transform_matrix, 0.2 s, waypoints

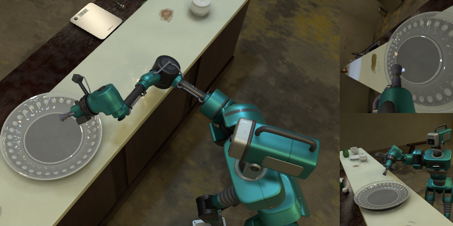R 633 -239 1194, 82 -8 -56, -46 -67 -58, 40. Camera 476 411 2251, -15 -50 -85, -98 18 6
matrix: 0.333 -0.461 0.822 0.633 -0.738 -0.670 -0.076 -0.239 0.586 -0.582 -0.564 1.194; gripper: 0.040

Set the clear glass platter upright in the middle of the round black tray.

matrix: 0.327 -0.455 0.828 0.633 -0.738 -0.670 -0.076 -0.239 0.590 -0.587 -0.555 1.195
